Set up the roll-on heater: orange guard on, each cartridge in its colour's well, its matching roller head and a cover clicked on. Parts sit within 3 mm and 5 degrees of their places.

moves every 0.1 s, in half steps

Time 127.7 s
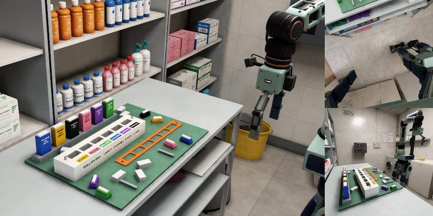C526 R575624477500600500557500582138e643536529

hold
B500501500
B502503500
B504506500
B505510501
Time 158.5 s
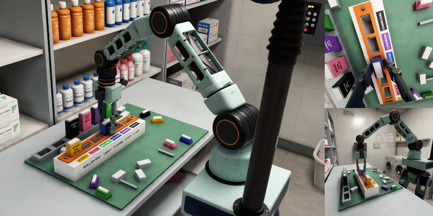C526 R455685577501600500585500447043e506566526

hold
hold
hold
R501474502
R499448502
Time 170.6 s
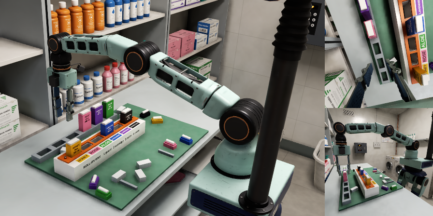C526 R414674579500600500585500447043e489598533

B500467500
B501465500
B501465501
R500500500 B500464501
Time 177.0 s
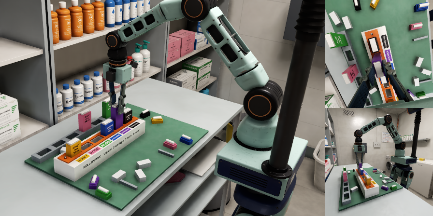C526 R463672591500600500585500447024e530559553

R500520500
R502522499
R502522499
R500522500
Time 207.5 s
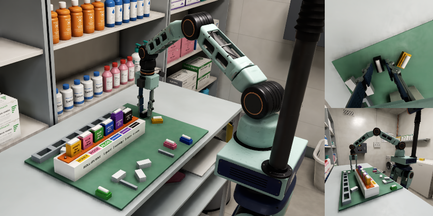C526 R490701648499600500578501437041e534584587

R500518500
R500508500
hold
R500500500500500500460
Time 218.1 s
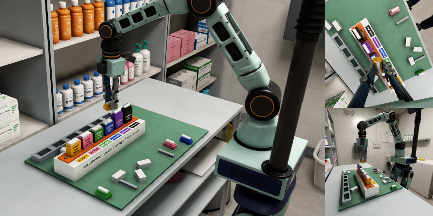C526 R457658572500600500569500427024e533553543

R432500417498484501500
R432504415499484502500
R434510414501484502500
R434516414500484500500
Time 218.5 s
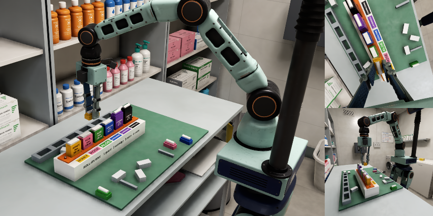C526 R442659553500600500577500436024e524559537

R435528418498482501500
R441538427499484502500
R456544443501486502500
R472544464501490502500
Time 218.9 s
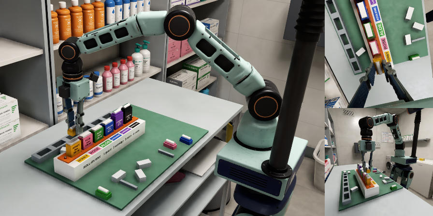C526 R431668539500600500584500446024e514568531

R488528485499494502500
hold
hold
hold
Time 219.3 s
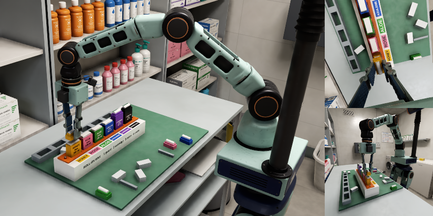C526 R430670538499600500585501447024e513570531

R500508500
R501516502
R501518502
R500516500
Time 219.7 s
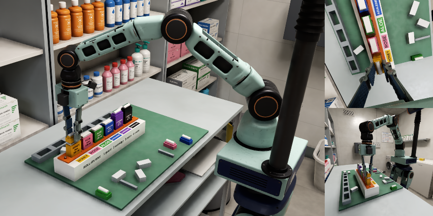C526 R430673538499600500585500447024e512571531

R500520500
R500526500
R500534500
R500542500499500498500
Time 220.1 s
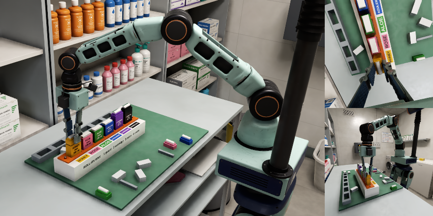C526 R430675538498600500585502447024e512572531

R501542498
hold
hold
R502524499
R502514499501500498517
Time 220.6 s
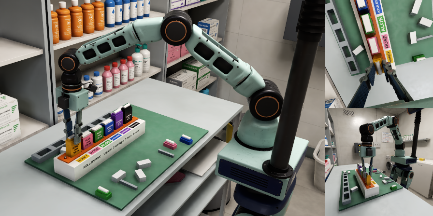C526 R430675538498600500585501447024e511572531

R501512498
R499502498
hold
hold
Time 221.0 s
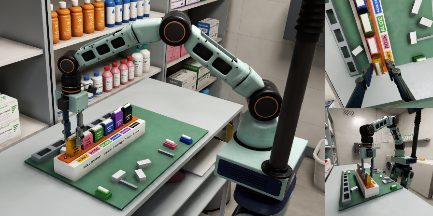C526 R430677538499600500585501447041e511573531

hold
R500472500
R502444499
R505438495500492500500
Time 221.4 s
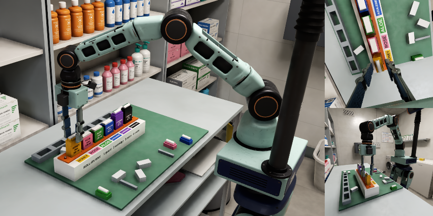C526 R431671538499600500585501447041e513570530

R511452487500480500500
R520476474499472498500
R528498466499466498500
R530512463500464500500
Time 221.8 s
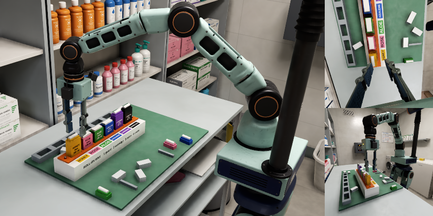C526 R435665533500600500593500464041e517565529

R530518465500464500500
R528520466500464500500e513486503
R528522466499464498500
R528524466499464498500
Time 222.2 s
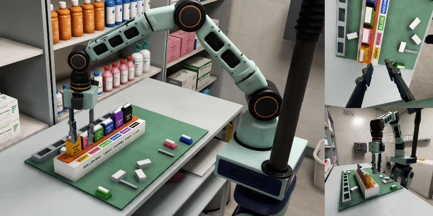C526 R441669525500600500600500491041e520561529

R528526466500464500500
R528526466500464500500
R526524466500464500500
R526526466500464500500
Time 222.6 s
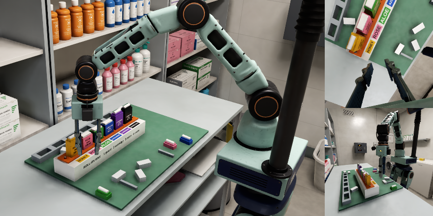C526 R447675518500600500598500519041e522560528

R527528468499464498500
R527528468499464498500
R527530468500464500500
R527530470500464500500
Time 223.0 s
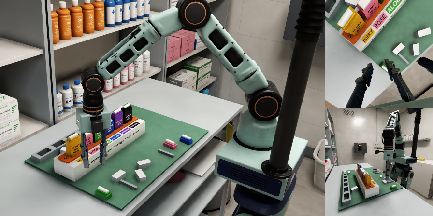C526 R453681511500600501589500545041e522559527

R525528471500464500500
R525532471499464498500
R523532471500464500500
R522534474500466500500
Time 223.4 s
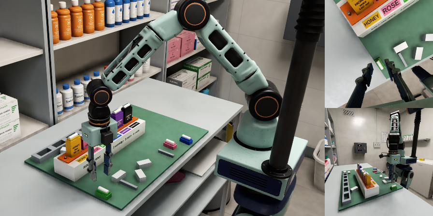C526 R459688505500600501573500568041e521560526

R517532479500470500500
R511520487500482500500
hold
hold
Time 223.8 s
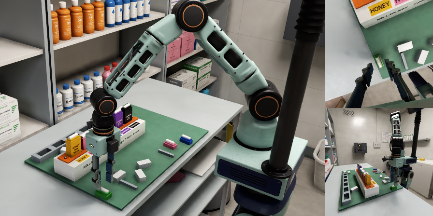C526 R461692501500600501562499578041e520561525

hold
R498514501498488499500
R499528498498478499500
R500538500498484501500
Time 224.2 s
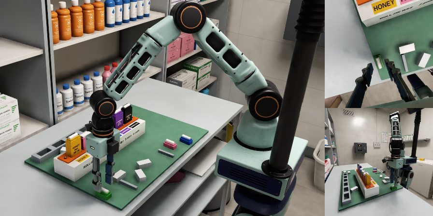C526 R461695501500600500556500583041e518563526

R499540498
R500534500
R500520500
R500508500
